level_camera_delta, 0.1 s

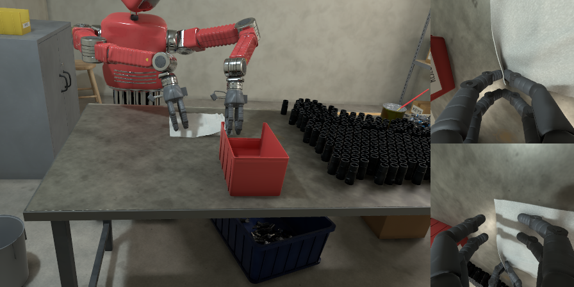R -86 505 1149, 31 87 -39, -12 44 89, 52, tips 18 -35 146, 18 33 146, -18 33 146, -18 -33 146. L 111 517 1171, 5 90 -43, -11 43 89, 0, tips 20 7 148, 18 -5 148, -18 -4 147, -18 5 148. Camera 1298, 4 44 90, 100 -8 0

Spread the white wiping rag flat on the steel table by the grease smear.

R499492500500500500499t500501500i500500500m500500500r500500500 L500500500t499461471i500550454m500548456r500451455
